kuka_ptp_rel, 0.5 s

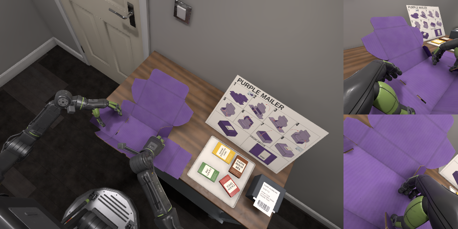R joints 50 27 -59 106 28 -83 58, 515 -62 867, 1 9 -100, 100 8 1, 53, tips 14 16 124, 21 82 125, 4 86 124, -13 83 121, -28 85 109. L joints 23 32 -8 97 76 -69 3, 511 169 908, -8 -64 -77, -92 34 -19, 80, tips 15 1 125, 21 -94 126, 4 -94 125, -13 -95 122, -27 -94 107. Torso joints 403. Base. Camera 326 -237 1810, 38 19 -91, 57 -82 7

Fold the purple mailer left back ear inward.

R: PTP_REL {A1 -0.13, A2 0.15, A3 0.01, A4 0.08, A5 -0.02, A6 0.12, A7 0.00}
R: GRIP(54.2)
L: PTP_REL {A1 10.46, A2 -5.41, A3 9.15, A4 -34.52, A5 19.20, A6 -3.82, A7 -26.43}
